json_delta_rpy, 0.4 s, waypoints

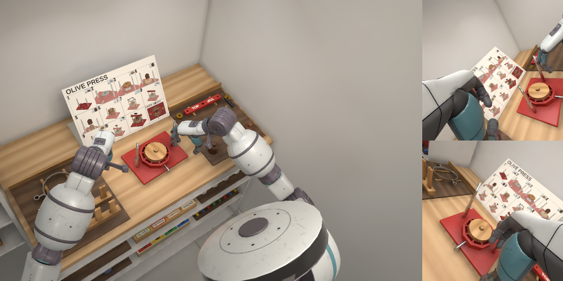R 610 -308 132, 0 0 -100, 90 43 0, 67, tips 22 12 153, 34 99 155, 9 99 154. L 654 14 260, 15 -10 -98, -80 57 -18, 14, tips 24 -34 134, 26 -83 135, 8 -54 93. Base. Camera -51 316 1430, 39 -45 -80, -60 -79 15

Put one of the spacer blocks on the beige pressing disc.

{"right": {"position": {"x": -19.3, "y": -140.9, "z": -18.3}, "rotation": {"roll": -0.4, "pitch": 0.3, "yaw": -4.5}, "grip": 0.51, "thumb": {"thumb_x": 0.0, "thumb_y": 4.8, "thumb_z": 0.0}, "index": {"index_x": 0.0, "index_y": -1.1, "index_z": 0.0}, "middle": {"middle_x": 0.0, "middle_y": -1.3, "middle_z": 0.0}}, "left": {"position": {"x": 0.1, "y": 0.0, "z": -0.3}, "rotation": {"roll": 0.1, "pitch": 0.0, "yaw": 0.0}, "thumb": {"thumb_x": 0.0, "thumb_y": 0.1, "thumb_z": 0.0}, "index": {"index_x": -0.5, "index_y": 0.2, "index_z": 0.0}, "middle": {"middle_x": 0.7, "middle_y": -0.3, "middle_z": -0.3}}, "base": {"forward": 0.0, "left": -0.1, "turn_left": 0.0}}
